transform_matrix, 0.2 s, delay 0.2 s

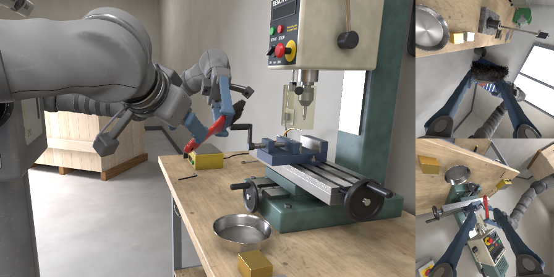R 442 -380 322, 51 73 -45, -67 67 33, 44. L 560 -254 311, -18 -84 -52, 2 -53 85, 49. Camera 320 -916 418, 28 94 -21, 96 -29 1
right matrix: -0.542 -0.669 0.509 0.442 -0.136 0.668 0.732 -0.380 -0.829 0.327 -0.453 0.322; gripper: 0.044
left matrix: 0.984 0.023 -0.179 0.560 -0.140 -0.529 -0.837 -0.254 -0.114 0.848 -0.517 0.311; gripper: 0.049

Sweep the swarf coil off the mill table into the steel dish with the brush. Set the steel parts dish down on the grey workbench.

right matrix: -0.306 -0.844 0.441 0.458 -0.628 0.527 0.573 -0.372 -0.716 -0.101 -0.691 0.270
left matrix: 0.895 -0.445 -0.031 0.569 -0.315 -0.580 -0.751 -0.253 0.316 0.682 -0.660 0.308; gripper: 0.025
